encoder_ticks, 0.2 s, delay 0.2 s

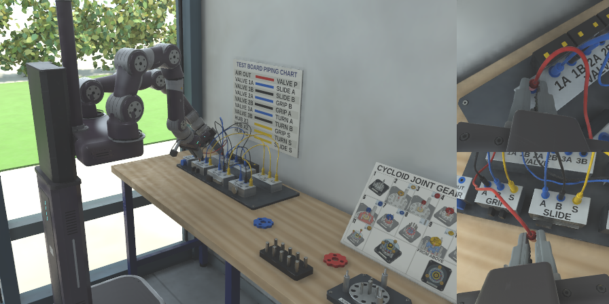R joints -14 15 60 104 -9 -38 0, 430 -73 889, 59 25 -77, 39 -92 0, 11. L joints 2 84 -7 68 -97 -28 61, 670 106 816, 48 -45 -75, -69 -73 0, 12. Torso joints 744. Base. Camera -548 -1659 1517, 55 77 -31, 81 -58 1
1884,2214,2730,3228,1951,1614,2052,11,2072,3004,1969,2819,943,1727,2737,12,744,0,0,2048

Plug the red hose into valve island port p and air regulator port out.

1884,2216,2727,3225,1950,1618,2053,0,2070,3030,1967,2795,921,1735,2760,0,743,0,0,2048
